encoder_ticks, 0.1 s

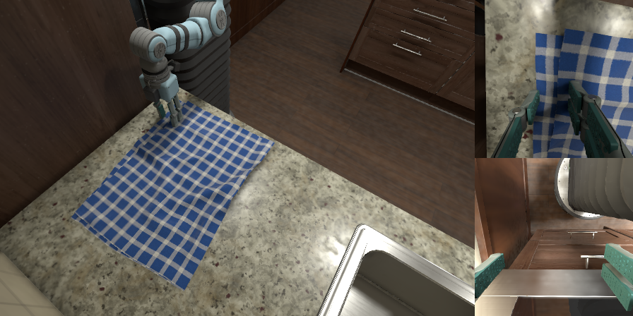R joints -16 13 125 13 -108 8, 222 -253 881, 0 0 -100, 0 100 0, 120. L joints 26 18 83 16 -110 7, 420 323 930, 0 2 -100, -17 98 2, 39. Torso joints 475. Camera 747 768 1527, -46 -28 -85, -57 82 3
1868,2197,3471,2199,814,2138,120,2346,2252,2992,2231,801,2131,39,475

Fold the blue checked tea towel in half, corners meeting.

1871,2194,3470,2196,812,2136,120,2345,2251,2981,2230,811,2129,39,475
